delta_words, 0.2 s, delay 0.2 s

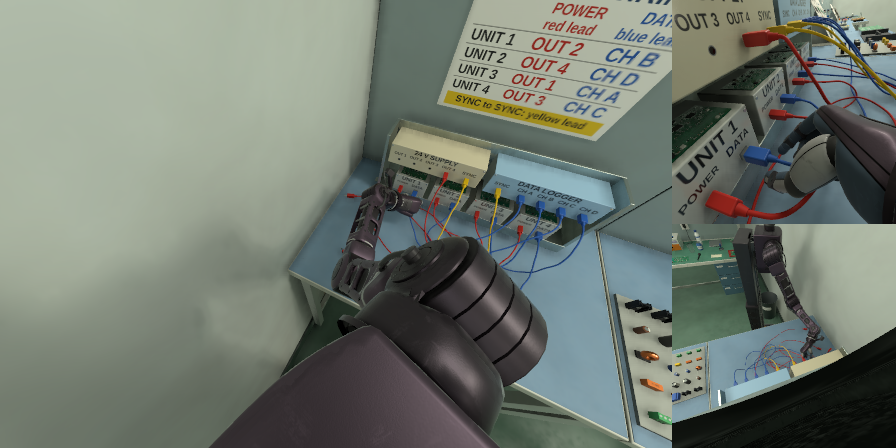R 261 609 524, 33 67 67, 89 1 -45, 12, tips 13 22 104, 13 57 105, 5 36 62, -8 34 56, -18 33 50. Base. Head -45 55. Camera 1526, 0 82 57, 100 0 0

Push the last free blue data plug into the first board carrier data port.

R right 1 up 2 close 11t500508500i501492500m500500500r500500500l500500500 B500500500 E500500
